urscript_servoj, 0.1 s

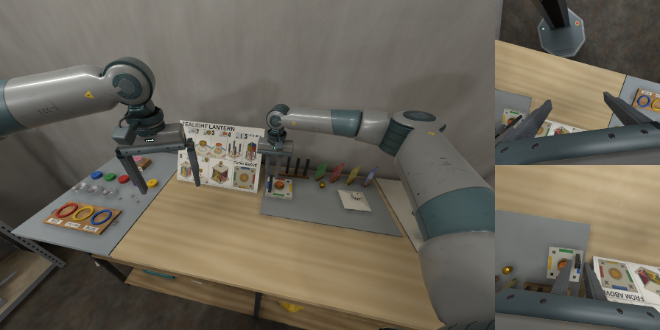R joints 94 39 -97 93 -87 86 -103, 653 -234 127, 0 0 -100, 39 92 0, 28. L joints 104 33 -83 114 -73 98 -96, 510 116 281, 0 0 -100, 0 100 0, 128. Torso joints 725. Base. Camera 141 -19 612, 77 -16 -62, -21 -98 0
servoj([1.6422, 0.6840, -1.6849, 1.6274, -1.5240, 1.4941, -1.8011]) # right
rq_move(199) # right
servoj([1.8180, 0.5674, -1.4525, 1.9941, -1.2770, 1.7108, -1.6808]) # left
rq_move(0) # left
set_torso([0.725])
set_base([0.000, 0.000, 0.0000])

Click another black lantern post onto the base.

servoj([1.6788, 0.6873, -1.6688, 1.5825, -1.4915, 1.5359, -1.8500]) # right
servoj([1.8156, 0.5672, -1.4539, 1.9950, -1.2800, 1.7090, -1.6805]) # left
set_torso([0.726])
set_base([0.000, 0.000, 0.0004])
